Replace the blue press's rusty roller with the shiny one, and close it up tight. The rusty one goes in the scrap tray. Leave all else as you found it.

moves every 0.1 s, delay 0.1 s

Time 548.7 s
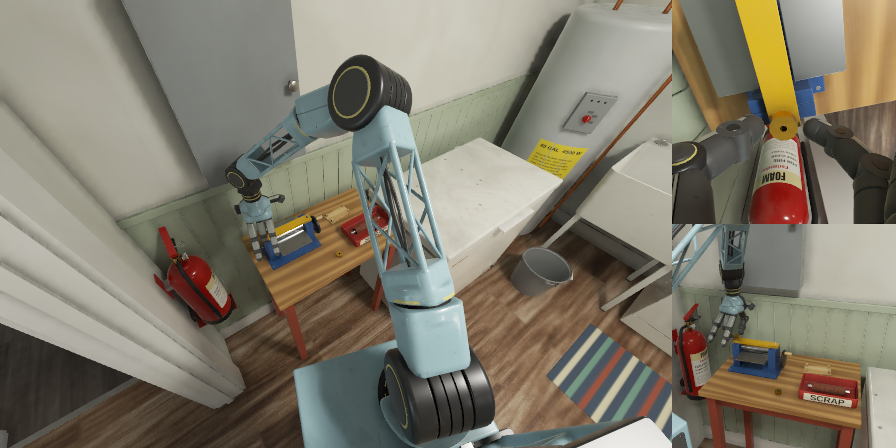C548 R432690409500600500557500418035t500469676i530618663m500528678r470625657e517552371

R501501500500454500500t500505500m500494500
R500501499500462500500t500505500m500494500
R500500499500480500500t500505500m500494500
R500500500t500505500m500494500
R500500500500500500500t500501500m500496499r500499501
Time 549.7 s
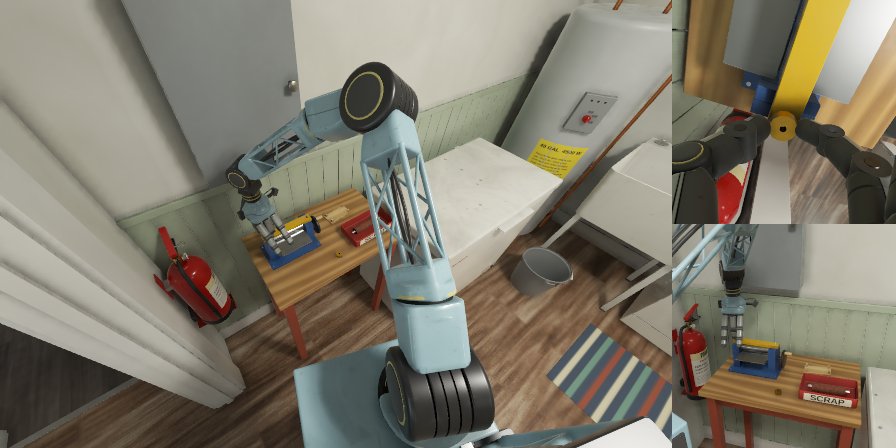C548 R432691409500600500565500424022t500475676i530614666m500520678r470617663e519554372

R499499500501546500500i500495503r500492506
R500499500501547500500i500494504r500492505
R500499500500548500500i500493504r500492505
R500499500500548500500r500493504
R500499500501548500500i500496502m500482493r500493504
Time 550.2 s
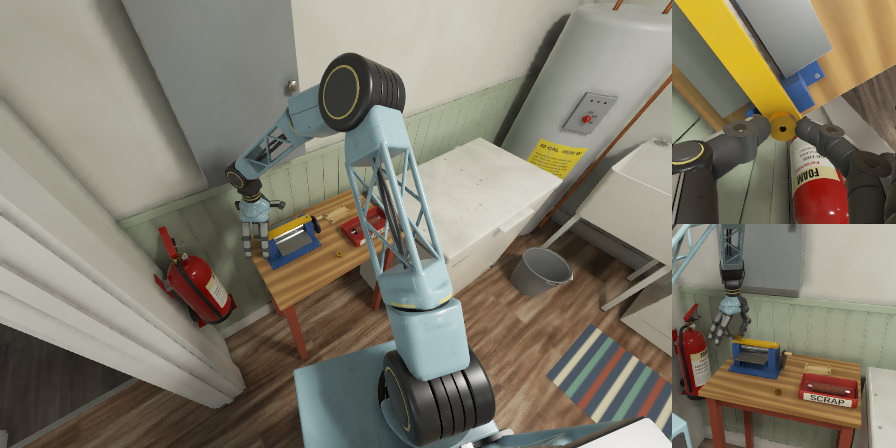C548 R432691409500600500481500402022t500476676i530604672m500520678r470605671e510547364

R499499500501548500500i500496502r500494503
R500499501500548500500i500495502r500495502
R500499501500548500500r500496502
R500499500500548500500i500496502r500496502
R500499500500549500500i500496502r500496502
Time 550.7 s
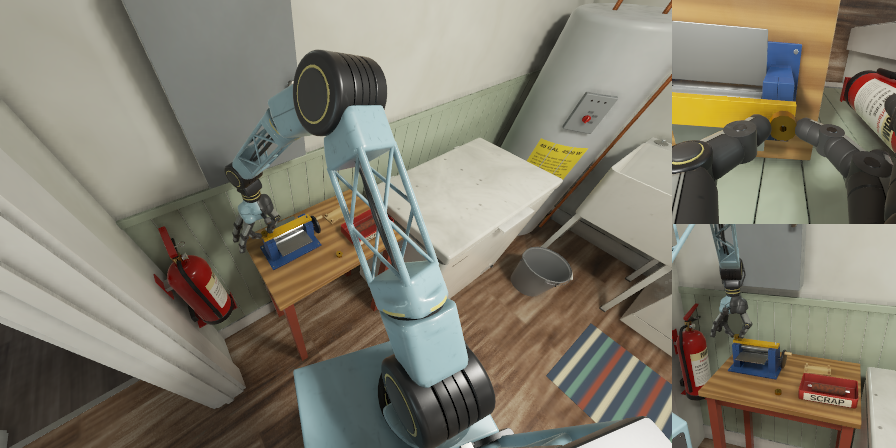C548 R432691409500600500410500456021t500476676i530598675m500520678r470597675e500544357

R500499500501549500500
R500499500501550500500
R500499500500550500500
R500499500500550500500
R501499500500551500500
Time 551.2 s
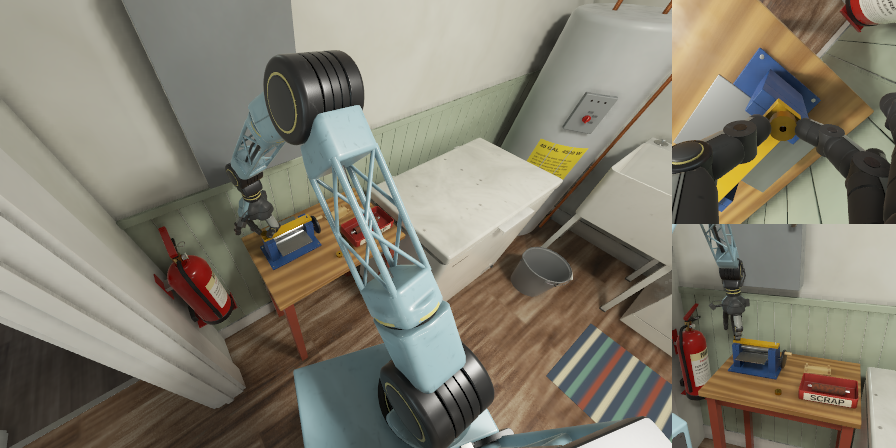C548 R432691410500600500412500548021t500476676i530595677m500520678r470595676e490542348

R500499500500551500500
R501499500500550500500
R500499500500550500500
R500499499500550500500
R500499499500550500500
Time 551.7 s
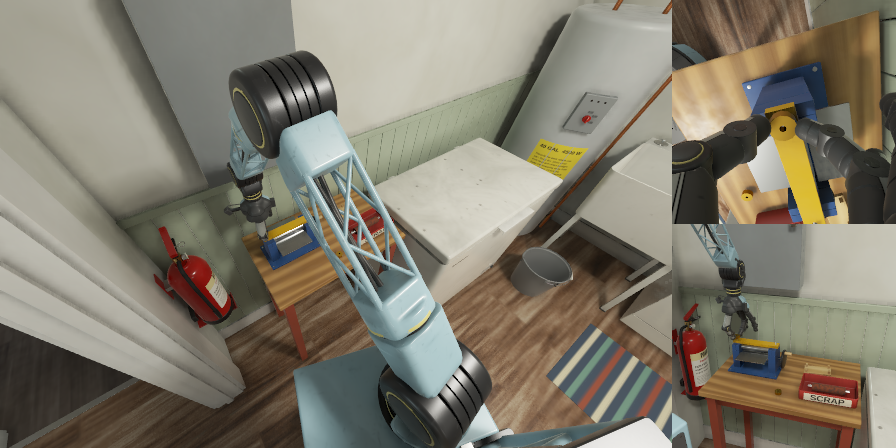C548 R432691410500600500490500600022t500476676i530595677m500520678r470595677e481541341

R501499499500550500500
R500499499500549500500e478504483
R500499499500549499500
R500499499500548499500
R500499499500548500500
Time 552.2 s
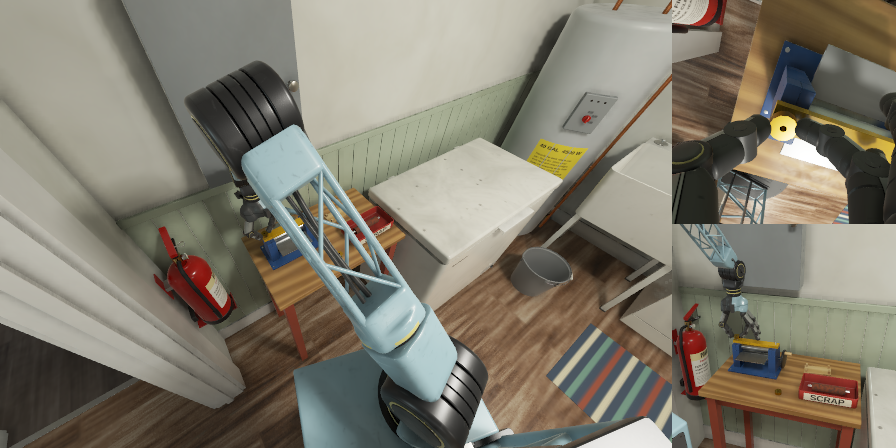C548 R433691410500600500575500566021t500476676i530595677m500521678r470595677e470544332

R500499499500548500500
R500499499500548500500
R500500499500548500500
R500499499499548500500
R499499499499548500500
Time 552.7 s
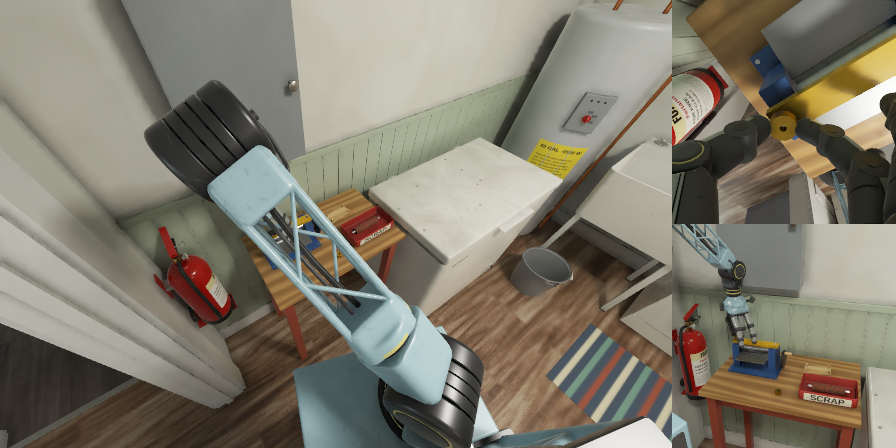C548 R433691410500600500598500480021t500476676i530595677m500521678r470595677e461547324

R499500499500547499500
R500499499500546499500
R499500499500546500500
R499500499499542500500t500508497m500486495
R500499499499526500500t500503499m500495498
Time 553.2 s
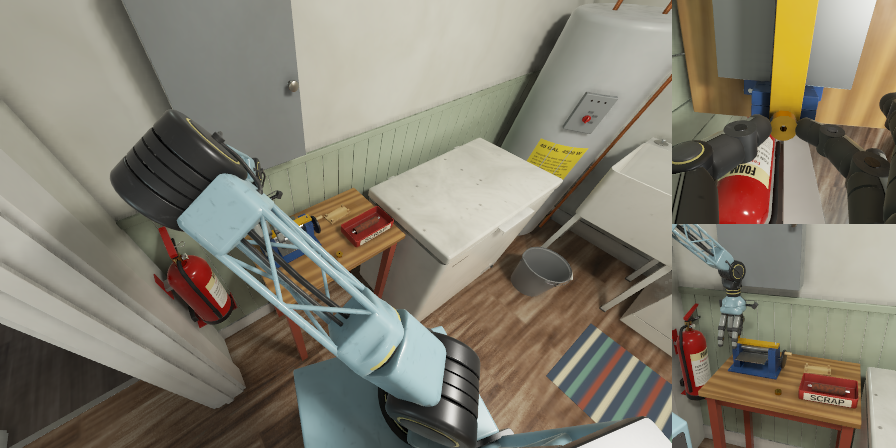C548 R433691410500600500544500410022t500475676i530595677m500521678r470595677e452553317

Rt500499500m500501500
hold
R500499500500496500500m500501500
R500499500501480500500t500499500m500501500
R501499500501463500500t500497500m500503500e510492507
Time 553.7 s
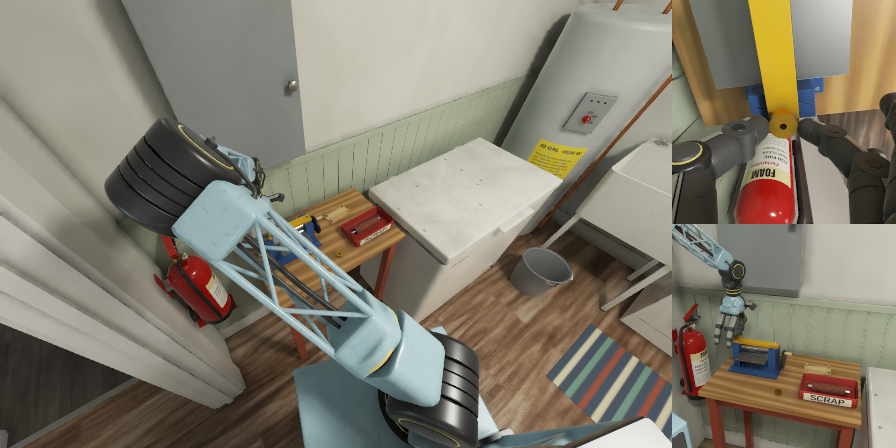C548 R432690409500600500552500415026t500474676i530595677m500523679r470595677e452553318

R501499500500455500500t500494500i500510495m500507500r500510495
R500500500500453500500t500496500i500517491m500506499r500517491
R500500500500453500500i500523486r500521487
R501499500500453500500i500519487m500501500r500518487
R500499500500452501500i500511492r500512491
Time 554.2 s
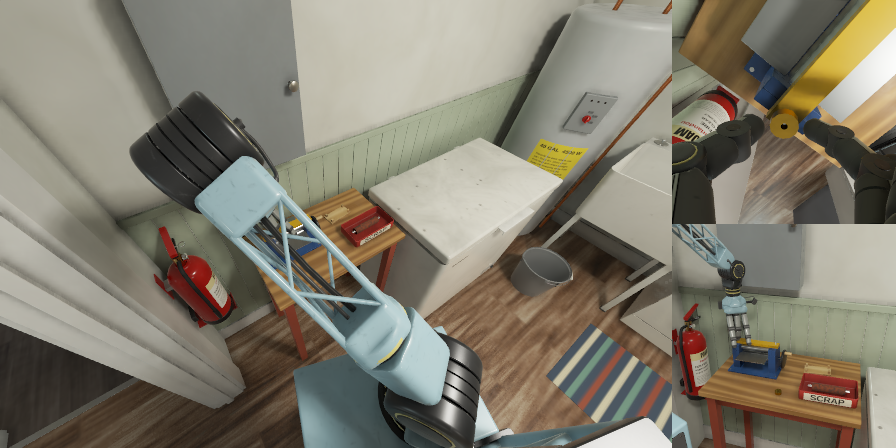C548 R432690409501600500599499486037t500469676i530617663m500529678r470616664e461547324

R500500500500452501500i500506494r500508493
R501499500501452500500i500504496r500504496
R500499500501452500500r500502498
R500500499500452500500r500503497
R501500501500452500500r500503497
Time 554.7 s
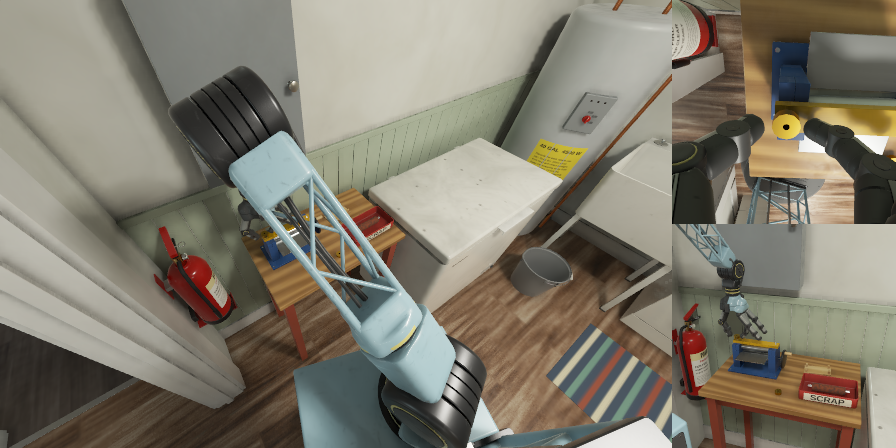C548 R432690409500600501570499571037t500469676i530624657m500529678r470621661e471543332

R501499500500452500500r500505496
R501499499499452500500r500503497
R500500500499451500500
R500500501500450501500r500505496
R500499500500450501500r500505496
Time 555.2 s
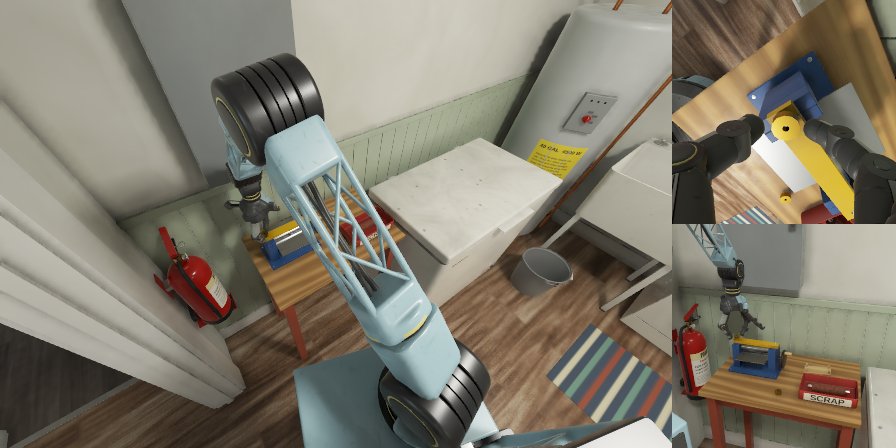C548 R432690409500600500484500599037t500469676i530624657m500529678r470619662e481541340

R501499500500450500500
R501500500500450500500r500503497
R500500500500450500500
R501500500500450500500
R501500500500450500500
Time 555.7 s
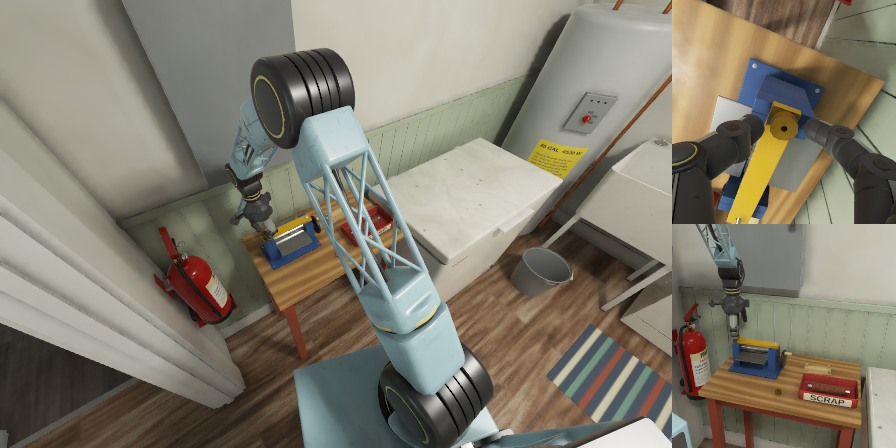C548 R432690409500600501410500543037t500469676i530624657m500529678r470624657e491541348

R500500500499450500500
R500500500499450500500
R500500501500451500500
R501500500500452500500
R501500500500452500500
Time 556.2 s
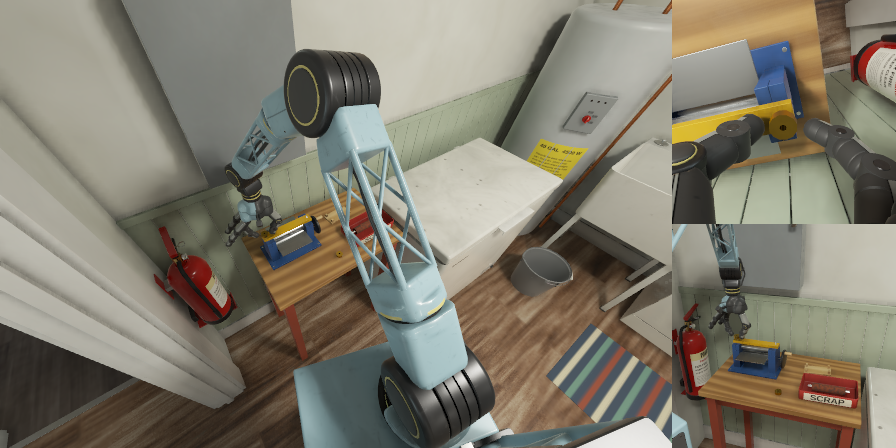C548 R432690409500600500413500451037t500469676i530624657m500529678r470625657e501543357

R500501500500452500500
R500500500500452500500
R500500500500452500500
R500501500500452500500
R500501500499452500500
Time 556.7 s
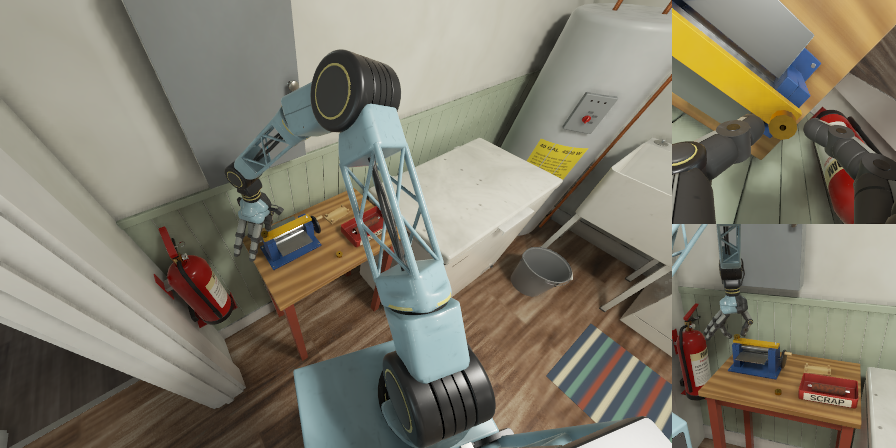C548 R432690409500600501487501401037t500469676i530624657m500529678r470625657e510547365

R500500500499453499500
R500500501500454500500
R500501500500454500500t500502500m500497500
R501501499500454500500t500505500m500494500
R500500500500455500500t500505500
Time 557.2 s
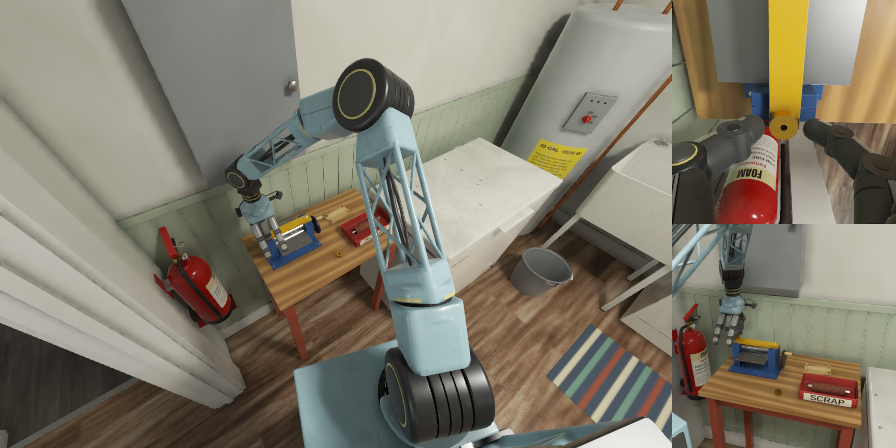C548 R432691409500600500569500428033t500471676i530624657m500527678r470625657e519554373

R500500500500468500500t500505500m500494500
R500500500500487500500t500505500m500494500
Rt500505500m500498500
Rt500503499m500494498r500499501
Rt500507497i500495504m500487495r500494505
R500500499500514500500t500511495i500493506m500481492r500493506
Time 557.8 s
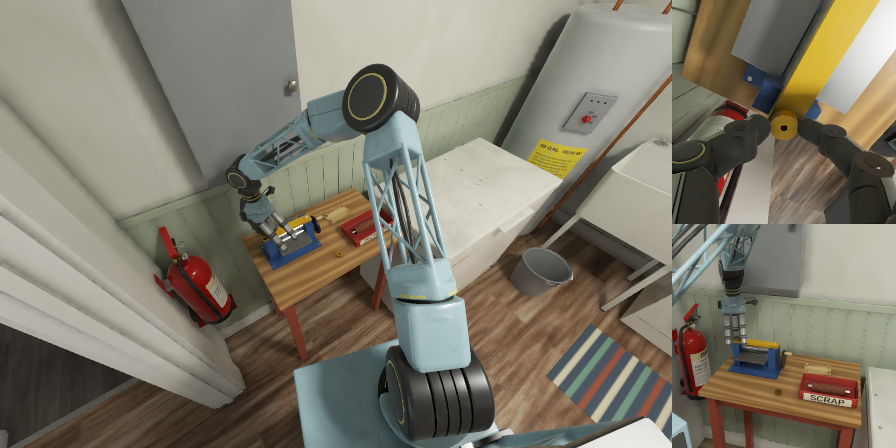C548 R432691409500600501587500450024t500475676i530624657m500522679r470624657e522556375

R500500499500533500500i500492506r500492506
R500500500500544500500t500512496i500492506m500482493r500492506
R500499500500546500500i500492506r500492506
R500499500500547500500i500492505r500492505
R500499500500547500500i500492505r500492505
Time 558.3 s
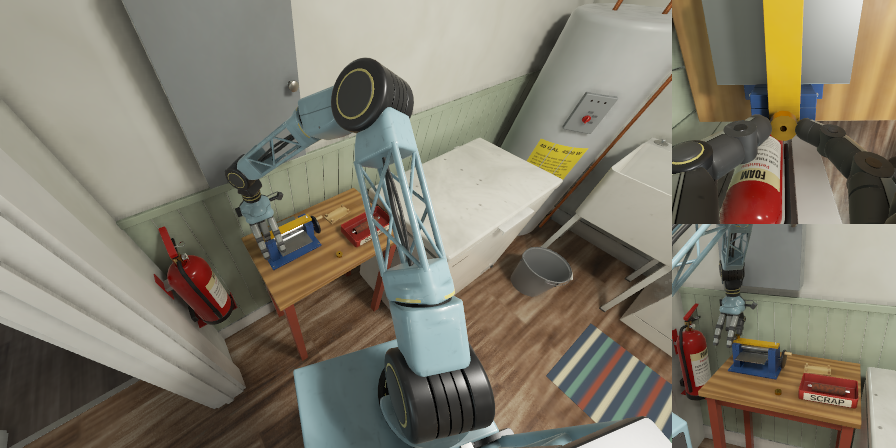C548 R432691409500600500536500407021t500476675i530612667m500521678r470612667e514550369

R500499500500548500500i500492505r500492505
R500499500500548500500i500492505r500492505
R500499500501548500500i500492504r500492505
R500499500501548500500i500492504r500493503
R500499500500548500500
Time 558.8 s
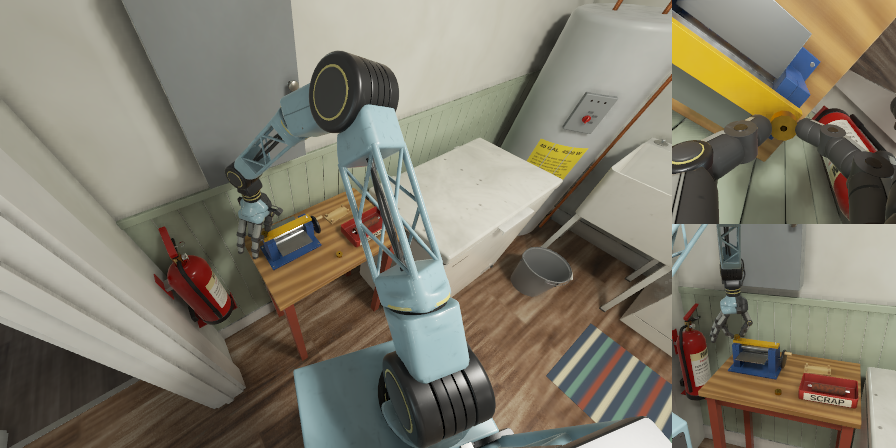C548 R432691409500600500448500415021t500476676i530600674m500521678r470600674e505545360

R500499500500548500500
R500499500500548500500i500498501r500498501
R500499500500549500500
R500499500500550500500
R500499500500550500500
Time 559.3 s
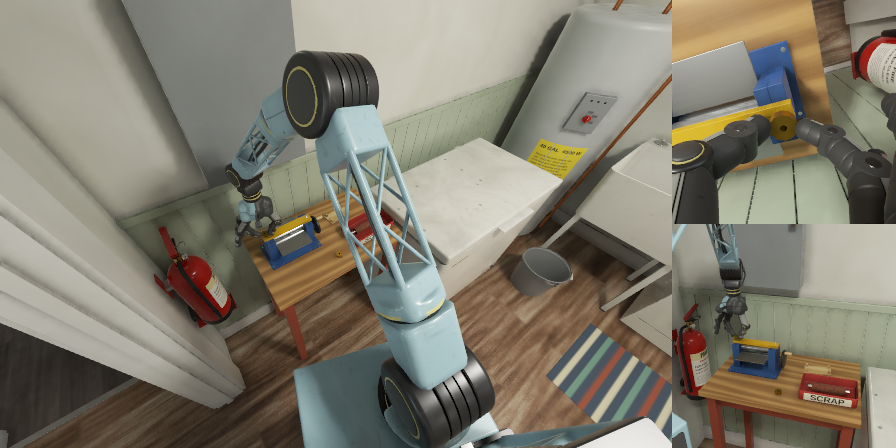C548 R432691409500600500400500491021t500476676i530595676m500521678r470595676e495542353

R500499500500550500500
R500499500500550500500
R500499499501550500500
R501500499501551500500
R501500499500551500500
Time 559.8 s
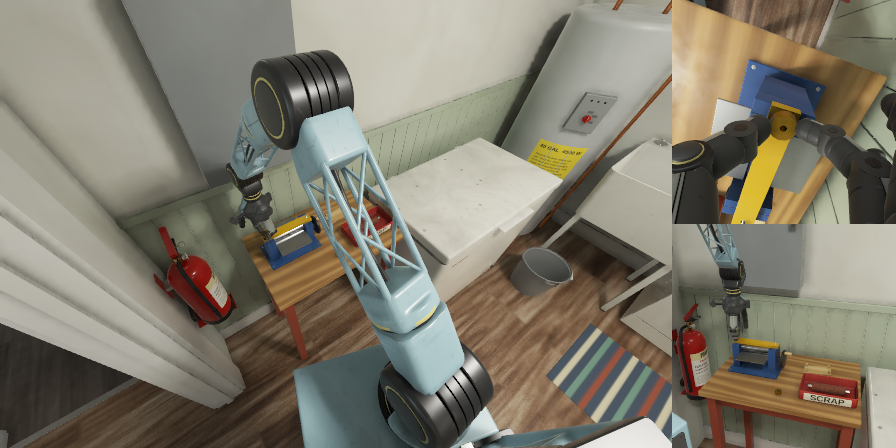C548 R432691410500600500436500577021t500476676i530595676m500521678r470595676e486541344

R500499499500550500500
R500500499500550500500
R500500499500550500500
R500500499500550500500
R500500499500549500500
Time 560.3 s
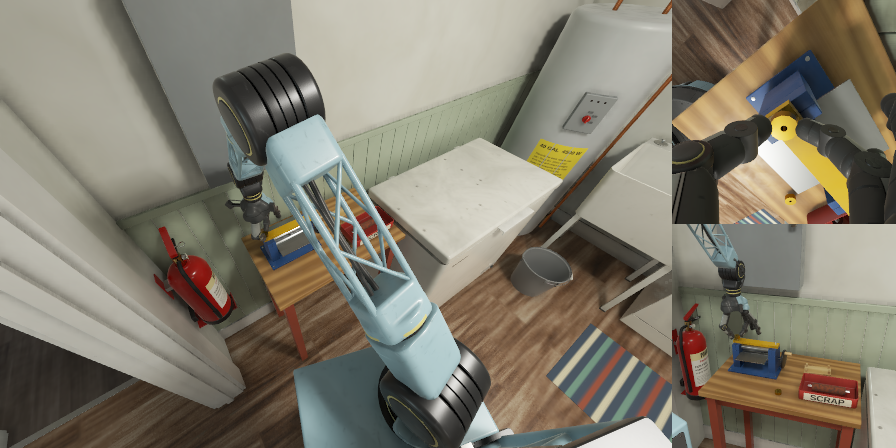C548 R432691410500600500527500596021t500477676i530595676m500521678r470595676e476542336

R500500499500548500500e479505483
R500500499500548500500
R500500499500548499500
R500500499499548499500
R500500499500548500500
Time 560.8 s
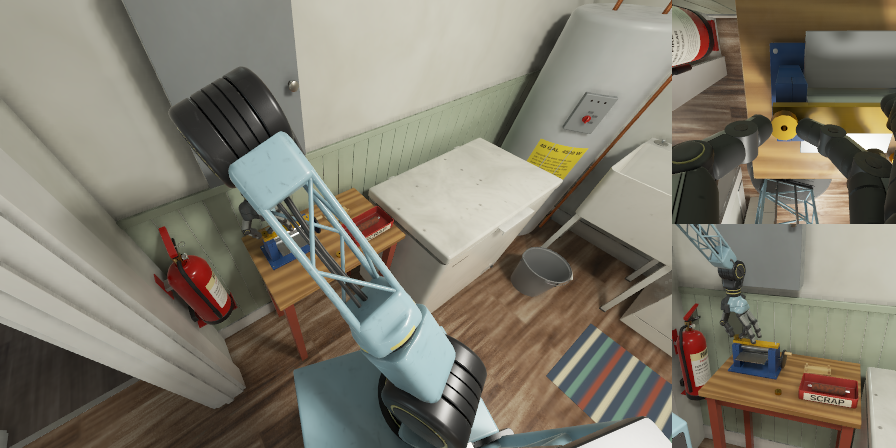C548 R432691410500600500593500536021t500477675i530595676m500521678r470595676e465545328

R500500499500548500500
R500500499500548500500
R500501499499547499500
R500500499499546499500
R500501499500546500500
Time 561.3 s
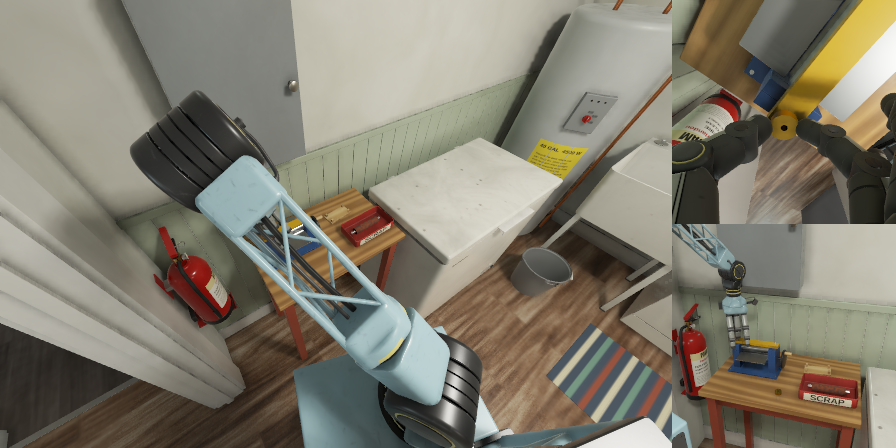C548 R433691410500600500586500448021t500477676i530595676m500521678r470595676e456550321

R500501499500546500500
R500500499499537499500t500506498m500490497
R500500499499519499500t500501500m500499500
Rt500499500m500501500
R500500499500499500500m500501500
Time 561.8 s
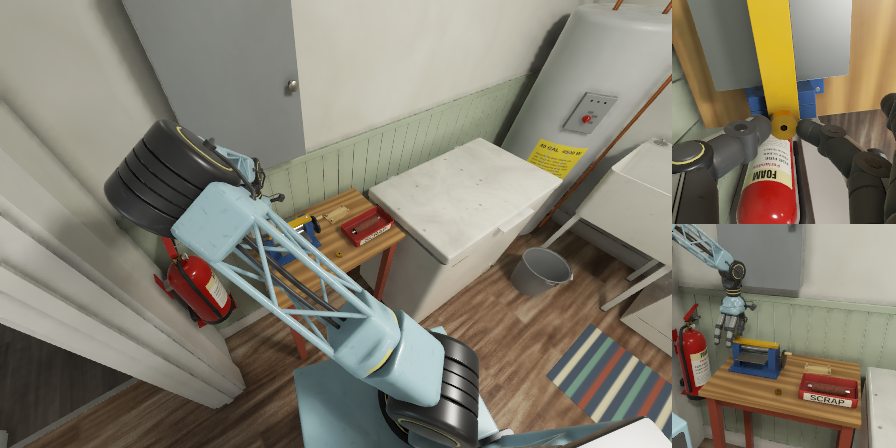C548 R433691410500600500540500408023t500475676i530595676m500522678r470595676e451554317

R500500500500490500500e501499501
R501500500500472500500t500500499m500501500
R501500500500458500500t500496500m500505500
R501499500501454501500t500494500i500514492m500506500r500515492
R500499500500454501500t500495500i500517491r500517491
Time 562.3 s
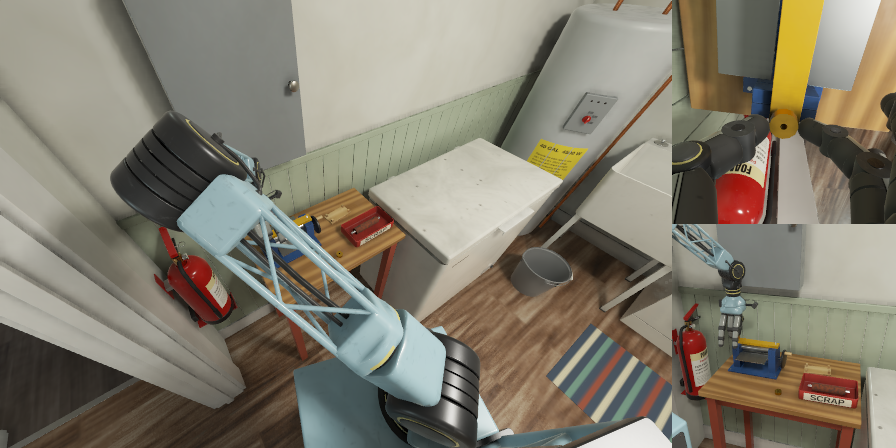C548 R432691410500600500577500436030t500473676i530596676m500526678r470595676e456550321

R500499500500453500500i500517490m500502500r500520488
R501500500501452500500t500499500i500515490r500516489
R501499500501452500500i500513490r500512490
R501499500500452500500r500507494
R500499500500452500500r500504496
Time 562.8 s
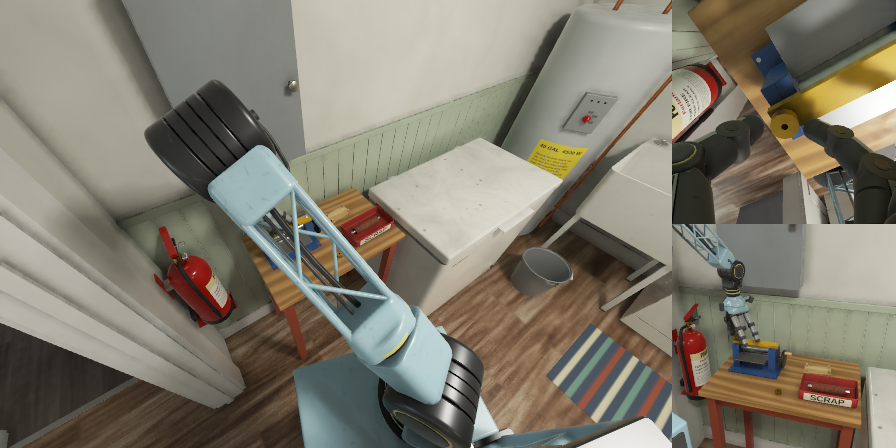C548 R432691410500600501595499530037t500469676i530622659m500529678r470622659e465545328

R500500500500452500500i500502498
R500500499500452501500
R500500500499452501500i500501499
R501499500500452500500
R500499500500452500500
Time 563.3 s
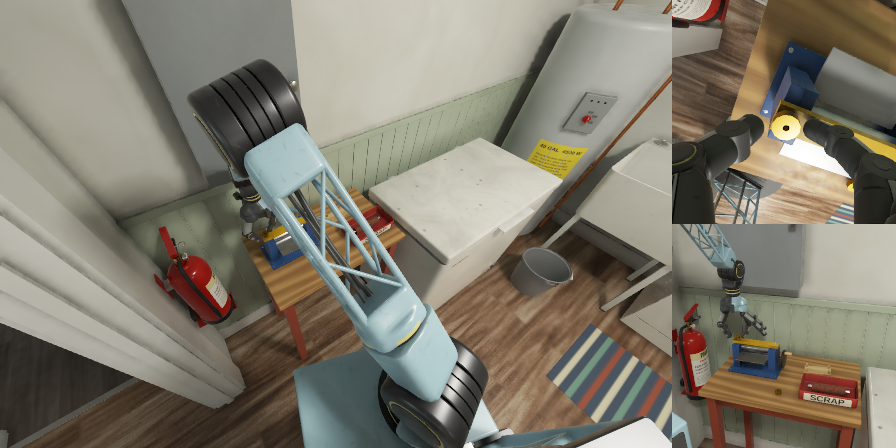C548 R432691409500600500542500591037t500469676i530624657m500529678r470624657e476542336

R500500499500451500500
R501500501500450500500
R501500500500450500500
R500499500500450500500
R500499500500449500500
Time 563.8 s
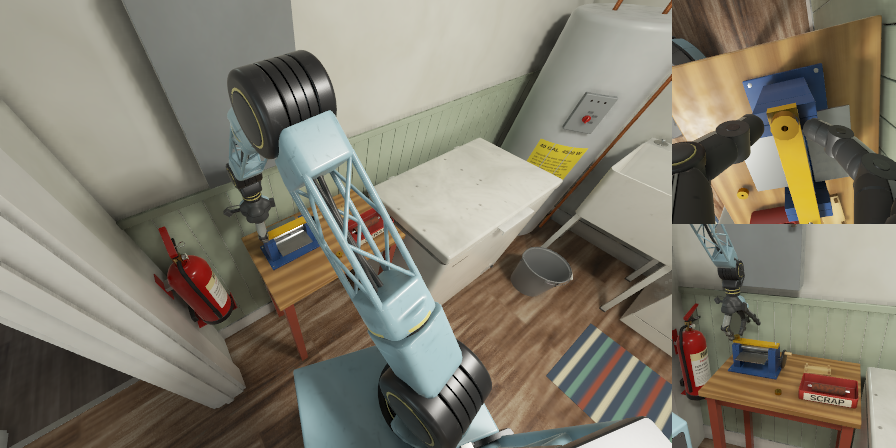C548 R432691409500600501450500587037t500469676i530624657m500529678r470624657e486541344

R501500500499450500500
R501500500499450500500
R500500500500450500500
R500500500500450500500
R500500500500450500500
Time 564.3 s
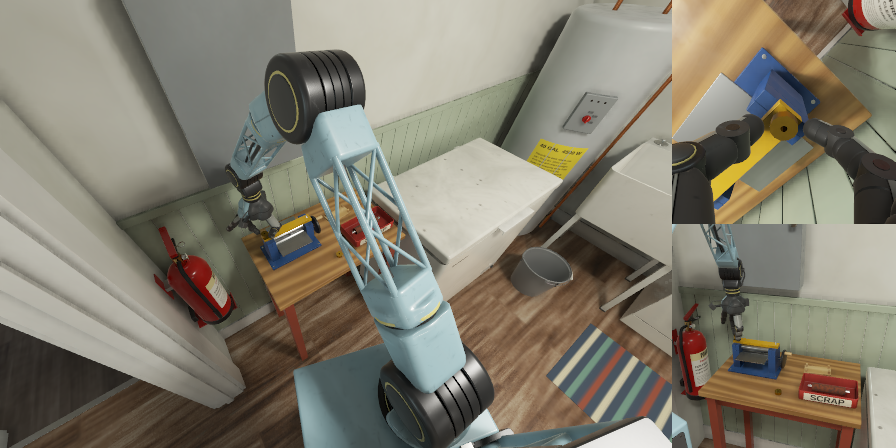C548 R432691409500600500400500508037t500469676i530624657m500529678r470624657e496542353

R501500501500451500500
R501500500499452500500
R500500499499452500500
R500501500500452500500
R500501500500453500500
